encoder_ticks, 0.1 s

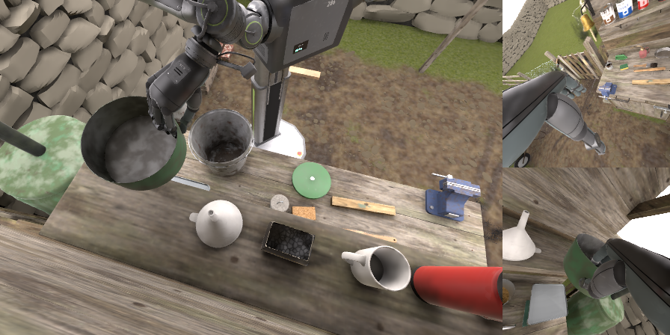R joints 19 127 125 81 -103 102, 404 -613 662, 1 -28 -96, 26 -93 27, 0, tips 19 49 146, 26 64 149, 6 61 148, -14 58 142, -32 66 130. L joints 20 145 113 134 -55 23, 449 407 741, 0 0 -100, -100 0 0, 114, tips 18 13 147, 25 -124 148, 5 -124 149, -15 -125 145, -33 -123 122. Torso joints 927. Camera 738 -604 1109, -35 19 -92, 48 87 -1
2259,3496,3465,2970,880,3208,0,19,49,146,26,64,149,6,61,148,-14,58,142,-32,66,130,2278,3695,3332,3576,1419,2309,114,18,13,147,25,-124,148,5,-124,149,-15,-125,145,-33,-123,122,927

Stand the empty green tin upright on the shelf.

2137,3468,3372,2899,854,3317,0,14,87,124,22,38,135,6,53,144,-14,55,141,-30,62,129,2279,3694,3332,3575,1418,2310,114,18,13,147,25,-124,148,5,-124,149,-15,-125,145,-33,-123,122,927
